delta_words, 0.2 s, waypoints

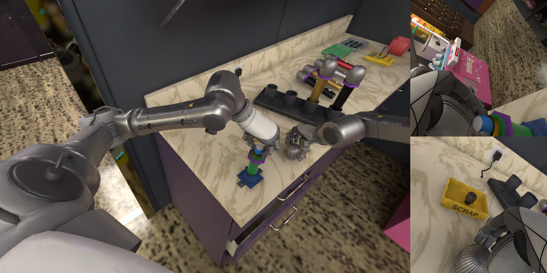R 341 597 486, 0 100 -1, -13 1 99, 67, tips 12 10 134, 25 92 135, 7 93 135, -11 93 131. L 163 470 388, 17 95 26, -87 2 48, 19, tips 16 -33 134, 25 -69 136, 6 -67 135, -11 -63 131. Base. Camera 639, 0 73 68, 100 0 0

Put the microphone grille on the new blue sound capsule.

R down 7 tipaway 0 open 1t500499500i500501500m500499500r500500500 L right 0 tipaway 0 close 15t501483495i498513496m500505498r500500500 B500500500
